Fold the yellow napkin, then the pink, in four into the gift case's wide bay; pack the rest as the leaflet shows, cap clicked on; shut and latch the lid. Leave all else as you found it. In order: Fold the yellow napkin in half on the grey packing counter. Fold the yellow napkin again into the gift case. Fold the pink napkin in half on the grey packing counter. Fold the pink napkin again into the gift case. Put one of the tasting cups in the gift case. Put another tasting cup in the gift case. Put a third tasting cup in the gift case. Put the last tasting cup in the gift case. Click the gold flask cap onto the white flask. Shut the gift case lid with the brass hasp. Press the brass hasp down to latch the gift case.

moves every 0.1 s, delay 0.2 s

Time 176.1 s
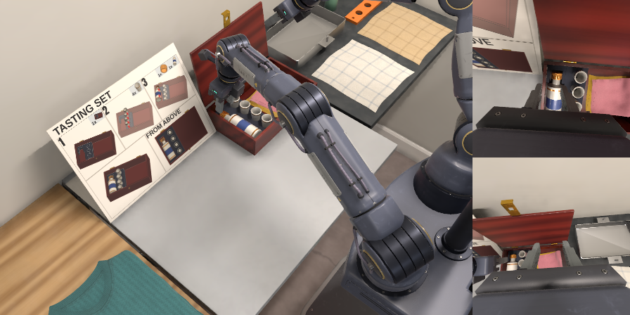C553 R525717537452577541565500576045e622655478 L493760491488599511565499576045e535683418

R458479490503500504500 L505487446499500500505
R464486494503500504500 L505487445
R473495499 L505488447499500500503
R485500501501500501500 L504489455
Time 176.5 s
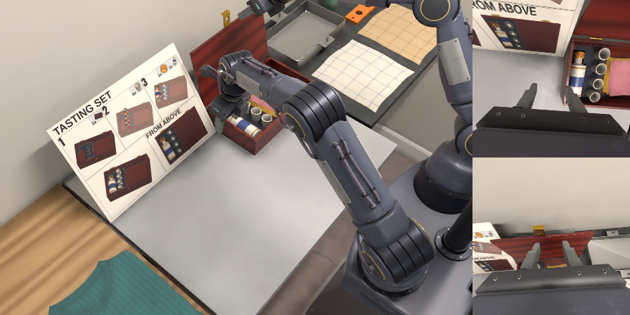C553 R506708534448573545565500576045e608660476 L494754468488599511565500576057e537664399

R494500500 L504491466
L503494480
L502497490
L501499496
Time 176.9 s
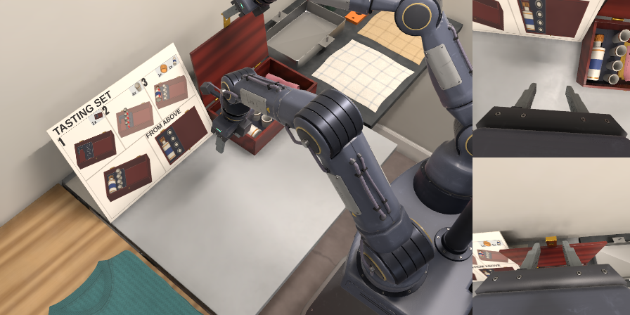C553 R498707533447571546565500576045e601665476 L496750450488599510565500576060e540655384

hold
hold
hold
hold
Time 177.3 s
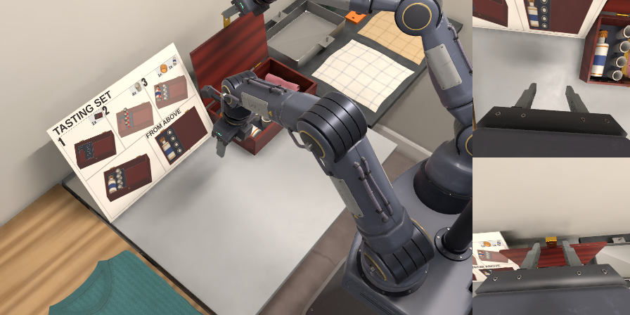C553 R498707534447571546565500576045e601664476 L496749447488599510565500576060e540654382

hold
R502499500 L501499500
hold
L501500500
L501500500
hold
R501500500
